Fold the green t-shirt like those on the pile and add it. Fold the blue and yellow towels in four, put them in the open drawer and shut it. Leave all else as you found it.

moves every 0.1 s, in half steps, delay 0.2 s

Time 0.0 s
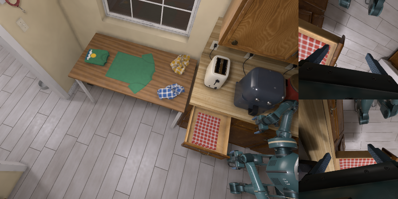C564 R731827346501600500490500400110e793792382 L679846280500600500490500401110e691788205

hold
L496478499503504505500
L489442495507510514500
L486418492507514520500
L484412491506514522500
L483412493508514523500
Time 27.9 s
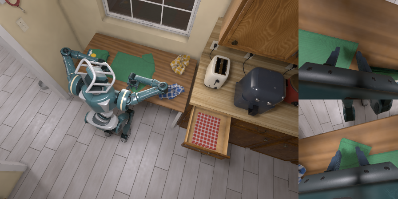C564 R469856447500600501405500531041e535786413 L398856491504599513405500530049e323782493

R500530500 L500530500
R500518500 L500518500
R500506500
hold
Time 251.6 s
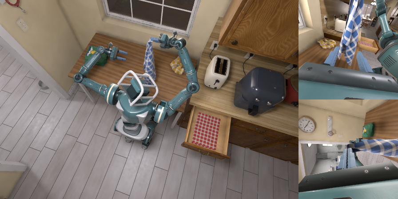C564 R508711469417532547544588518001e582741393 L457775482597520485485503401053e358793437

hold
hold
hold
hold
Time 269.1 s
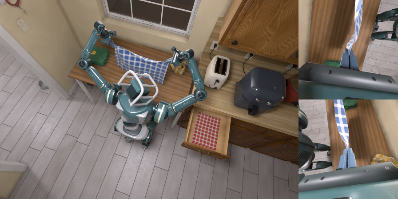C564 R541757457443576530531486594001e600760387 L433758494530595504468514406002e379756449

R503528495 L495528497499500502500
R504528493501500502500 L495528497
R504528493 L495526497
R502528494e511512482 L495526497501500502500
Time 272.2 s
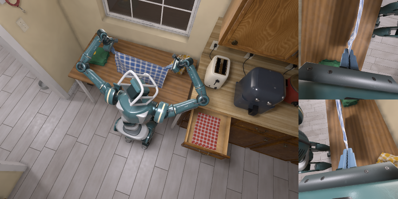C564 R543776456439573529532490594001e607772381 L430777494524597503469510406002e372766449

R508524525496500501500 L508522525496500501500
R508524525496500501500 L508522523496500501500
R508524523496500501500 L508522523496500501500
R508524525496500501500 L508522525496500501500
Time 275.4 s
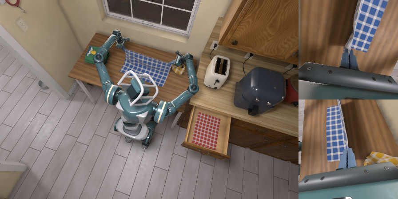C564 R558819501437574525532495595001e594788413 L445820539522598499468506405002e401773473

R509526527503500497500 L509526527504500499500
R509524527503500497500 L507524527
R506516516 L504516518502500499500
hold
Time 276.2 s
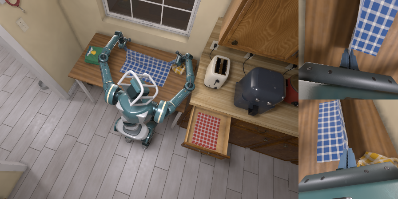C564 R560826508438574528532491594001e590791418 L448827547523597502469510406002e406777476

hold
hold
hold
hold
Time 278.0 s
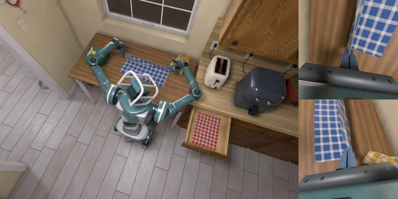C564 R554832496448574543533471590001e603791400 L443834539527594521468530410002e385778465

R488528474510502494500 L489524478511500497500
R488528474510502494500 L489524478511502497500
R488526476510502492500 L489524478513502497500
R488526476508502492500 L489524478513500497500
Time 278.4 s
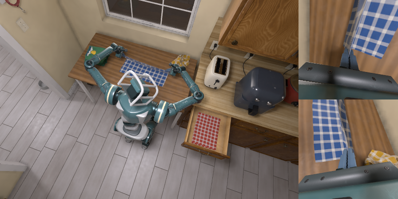C564 R551838491453573549532463587001e606792394 L441839535530591530468539414002e377782460

R490526477510502494500 L489524478511500497500
R488526476510502494500 L489526478511500497500
R488526474510502492500 L489526478511500497500
R488526476510502492500 L489524480513500497500
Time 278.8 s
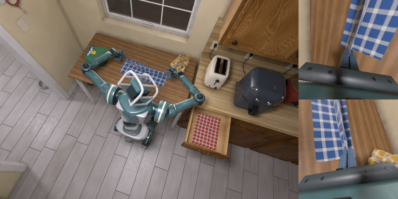C564 R549844485457572555532455584001e608792390 L439844530532587538469547418002e370786454

R490526477510502494500 L491522481513500497500
R490524477508502494500e503504490 L491520481511500497500
R489522478508502494500e505504489 L491520481509500496500
R491522479508502492500 L491520481509500496500
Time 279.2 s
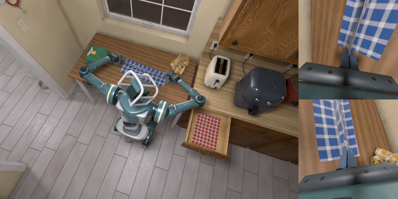C564 R546849480462570561531448580001e609793387 L436849526534582545470555422002e365790448

R491522479510504492500 L493520481511500497500
R491522481510504494500 L493522481511500497500
R491522481510504494500 L490520483511502499500
R493522481508504492500 L490520483511502499500
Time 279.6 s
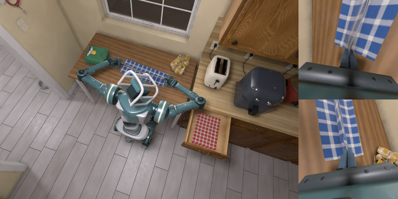C564 R544854476466567566530441575001e610797384 L435854522536578551472562427002e361793443

R493520480508502492500 L493520481509500496500
R490518477507502496500 L491520479509500496500
R488518476505502497500 L488516476507500498500
R490518475503502497500 L488516474507500498500
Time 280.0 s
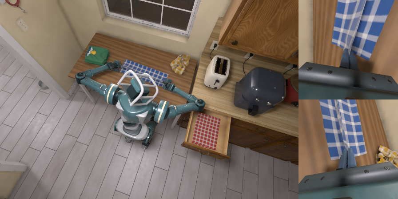C564 R542858471471565571529435571001e610803382 L433858518538573557472567431002e358796438

R490516475503502497500 L490516477507500498500
R494510484503500497500 L493510486
R497504495502500499500
L500500500
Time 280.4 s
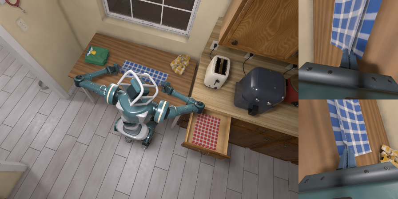C564 R540861466473564572528433569001e610807379 L431861513539570559473570434002e356798432

hold
hold
hold
hold
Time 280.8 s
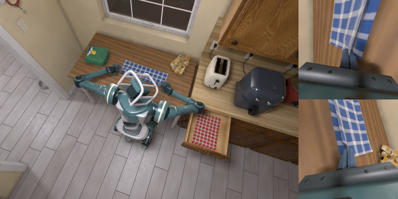C564 R540861466473563573528433569001e610808379 L431861513539571559473570434002e356798432

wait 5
R500500500500500500514 L500500500501498498513
R501498498499500498517 L499498498502498499517
R504492485 L489494487
R508486469500500500508 L482486474500500500507
R513482460 L480480468
R510480463501498498500 L483480471499502502503
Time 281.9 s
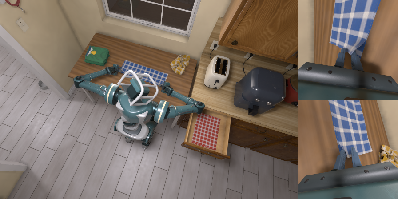C564 R540860464474564572527433569022e611806376 L429860511539570560474571434022e355799427

R499474481494494490500e504468499 L498476483497508510500
R486468496488490482504e498460537 L516470496493516517500
R480464505485486477500 L526464503492522521500e508486539
R478464505486484476500 L526462503492522521504e511480544
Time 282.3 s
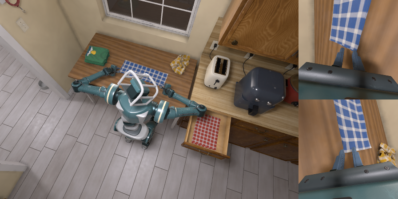C564 R541855458475567570522434571026e612801375 L427855506538572558468569435025e353801424

R480464505486486476500 L525466500492520521500
R480464505486486476504 L525466500492520521500
R480462505488486476500 L526464503492520521500
R481462503487486478500 L526462503492520521504
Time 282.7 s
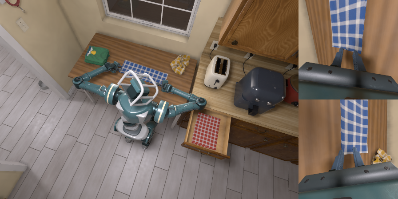C564 R537847459481578559502440580030e609791387 L433847507534581548448559438029e356797433

R481462503485486477500 L524464502492520521500
R481466503487486478500 L522466502493520519500
R487478503493492486500 L514478502495512511500
R496492501497498495503 L504492501499504504500
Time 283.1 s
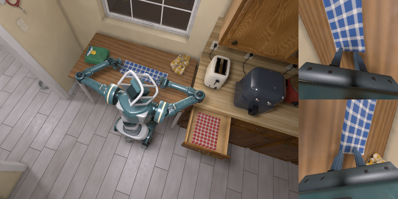C564 R532838460490587549481450585030e603781398 L439838507527589537429544445033e362792443

hold
hold
hold
hold
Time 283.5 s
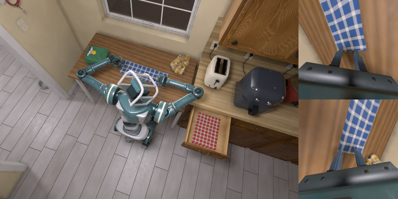C564 R532837460492588547480452585033e602780399 L439837507526589536427543446033e362792445

hold
R483500508498488493500 L523500508497514505500
R467498514493474488500 L545498516493526511503
R460496518492470485500 L554496521492532514500
R460496518492470483503 L553496520492532514500
R459496516492470483500 L551496520493532512500
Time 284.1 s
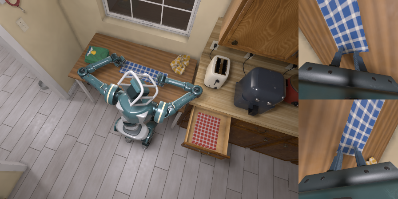C564 R526837463491590543464457583033e598778406 L447837510525592529417536457036e369788453

R460496516492470485500 L551496520493532512500
R462496517492470485500 L551496520493532512500
R460496516492470483500 L553496520493532512503
R460496518492470483500 L551496520493532512500e568478541
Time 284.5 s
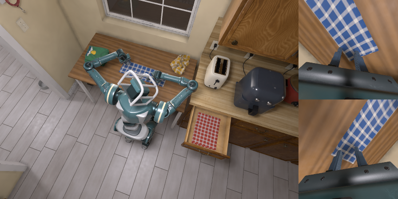C564 R519836466493593536444467576036e589775415 L457836513521596519407526474036e382784465

R460494518492470485503e451484535 L551496520494532515500
R462496517492470485500 L551494520494532515500
R462498517492470485500 L551498518493530512500
R456512524493476488500 L553512512493526511500
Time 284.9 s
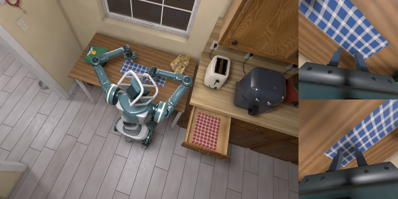C564 R510835470497596529425479563039e578772423 L468836517515599509401515496039e397780473

R452524531494482490500 L557526505494522509500
R452532533496484493500 L558532501494520509500
R452532533496486493500 L558532501494520509500
R452532533496486493500 L560530501494520509500
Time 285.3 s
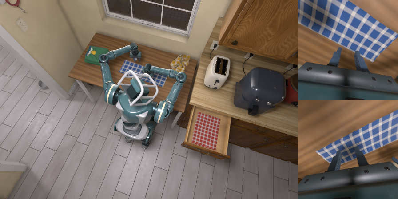C564 R499839476502597523413490548039e566774431 L481840519507600501402507516039e413781478

R449532534496486493500 L560530500494520509500
R452532533496486493500 L558532499494520509500
R455530529496486493500 L554530500494518507500
R472518519 L533518501497512503500
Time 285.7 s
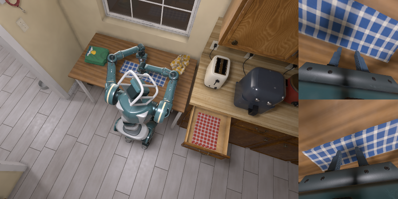C564 R489846483505598519408497539039e551780437 L494847519500600495405501531039e431785481

R490506508500496500500
L502500501500500500500
L500500500
hold
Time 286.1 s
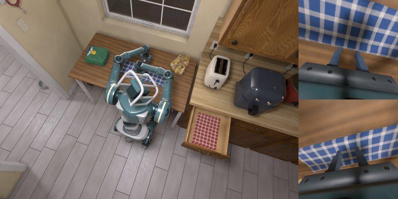C564 R485849486506598518406499535039e546782439 L498849519498600493407500536039e437787480

hold
hold
R501516502 L499516502
R500534506 L501534502
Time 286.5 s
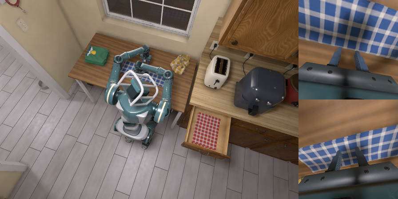C564 R485849486506598518406499535039e546782439 L498849519498600493407500536039e437787480

R500544506 L501544502
R500542506501500498500 L499542502
R500542506 L499540504502500501500
R500540506 L499542504
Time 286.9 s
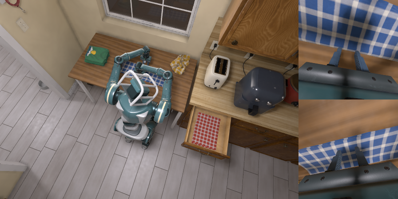C564 R485857487506598518406499535039e545786440 L498857520498600493407500536039e438792481

R501536504 L501538502
R499528502 L500530500
R500516500 L500516500
R500506500 L500506500
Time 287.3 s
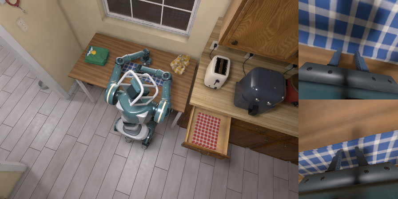C564 R485864488506598518406500535039e544791440 L498864520498600493407500536039e439796481

hold
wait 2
R500502500 L500502500
R502504501 L500506500
R501506502 L500508500
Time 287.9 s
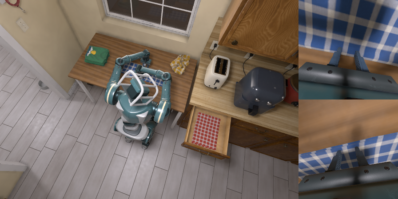C564 R485865488506598518406499535039e544791440 L498866520498600494407500536039e439796481

R499506502 L500508500
R500506500 L500506500
R500506500 L501506498
R500508500 L501508498
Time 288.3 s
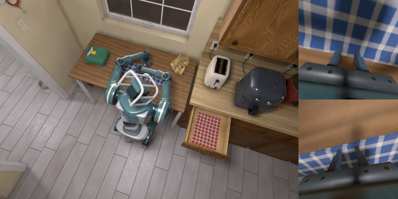C564 R485867488506598518406499535039e544792440 L498867520498600494407500536039e439797480

hold
hold
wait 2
R500508500498500499495 L500508500498500499496
hold
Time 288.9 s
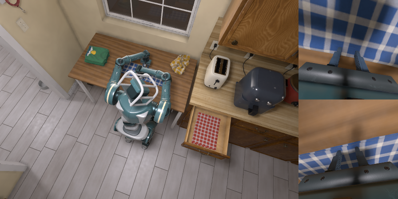C564 R486867488507598519406500535039e544792440 L498867520498600494407500536039e439797481

hold
hold
R502506501499502502495 L501508498500500500495
hold
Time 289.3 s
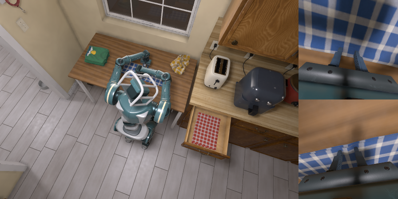C564 R486867488507598518406500535034e543792440 L498867520498600494407500536035e439797480

R499508502500500500500
hold
R500506500500500500495 L498508499498500499495
hold
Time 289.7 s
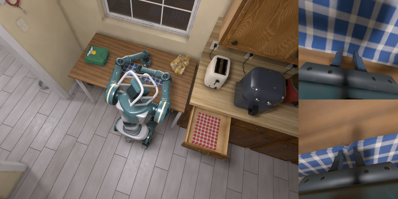C564 R486867488507598518407500536030e543792440 L499867520498600495407500536030e439797481

hold
hold
R500508500500500500495 L500508500498500501495
hold
L501508498
